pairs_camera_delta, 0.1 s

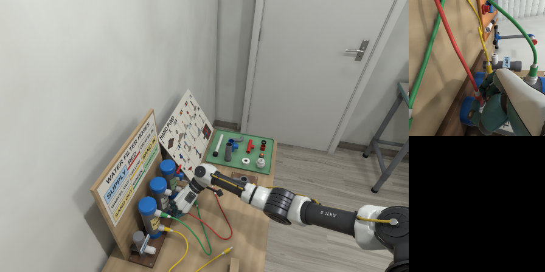R -128 311 1074, -65 43 63, -26 65 -71, 1, tips 20 36 104, 18 59 107, 7 45 62, -10 43 56, -22 42 51. Base. Camera 1001, -1 -74 -67

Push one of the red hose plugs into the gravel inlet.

position x=-8 y=-5 z=+1 rotation rx=+0.2 ry=+0.0 rz=+0.5 grip=-1 thumb thumb_x=-1 thumb_y=+15 thumb_z=-6 index index_x=+4 index_y=-18 index_z=-12 middle middle_x=+0 middle_y=+0 middle_z=+0 ring ring_x=+0 ring_y=+0 ring_z=+0 little little_x=+1 little_y=-1 little_z=+1 | base forward=+0 left=+0 turn_left=+0.0
